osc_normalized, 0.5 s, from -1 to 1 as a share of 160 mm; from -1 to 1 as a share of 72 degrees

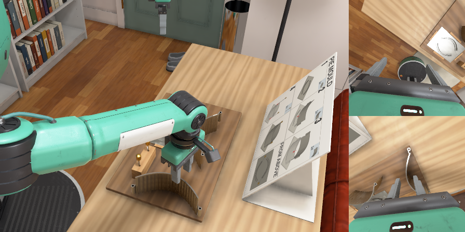R 657 -297 913, 0 0 -100, -66 -75 0, 36. L 623 231 1049, 0 0 -100, 0 -100 0, 110. Camera 586 -865 1637, 6 73 -68, 100 -6 3

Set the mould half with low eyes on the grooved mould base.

[0.005, -0.002, -0.083, -0.001, 0.000, -0.007, 0.35, 0.000, 0.000, 0.000, 0.000, 0.000, 0.000, -1.00]
